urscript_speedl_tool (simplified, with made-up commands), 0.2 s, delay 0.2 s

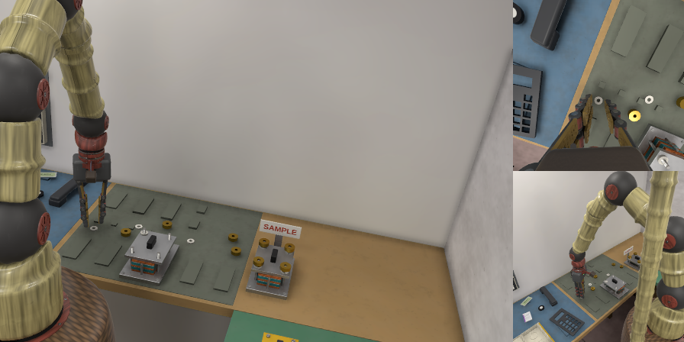R -339 840 1238, 1 100 0, 96 0 27, 25. Base. Camera 883, 6 47 88, 99 -12 0

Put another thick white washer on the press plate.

speedl(in_tool([-0.002, 0.001, 0.046, 0.00, 0.00, 0.00]), a=5)
rq_move(207)
set_base([0.000, 0.000, 0.00])
